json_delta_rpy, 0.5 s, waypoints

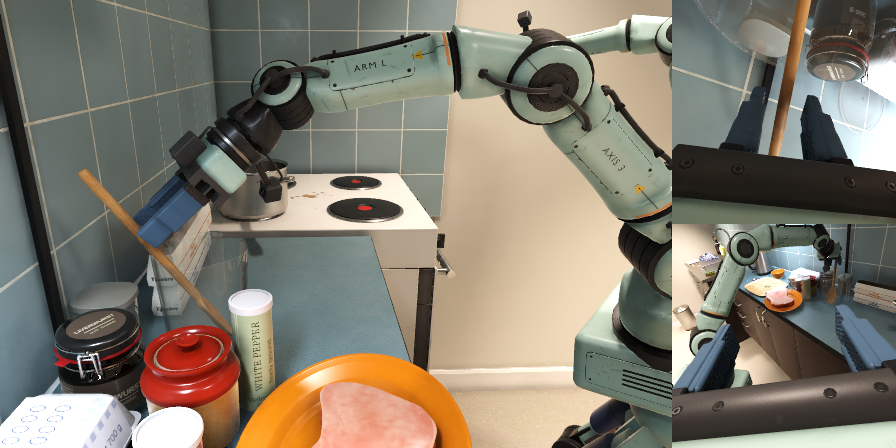R 318 -83 1261, -19 98 -11, 98 20 1, 94. L 409 690 1086, 32 69 -65, -93 37 -7, 37. Camera -114 935 1274, 64 -70 -33, -74 -68 0

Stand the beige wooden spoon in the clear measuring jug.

{"right": {"position": {"x": 0.0, "y": -0.1, "z": 0.0}}, "left": {"position": {"x": -6.3, "y": -13.9, "z": 13.7}, "rotation": {"roll": 0.0, "pitch": 0.1, "yaw": 0.0}, "grip": 0.85}}
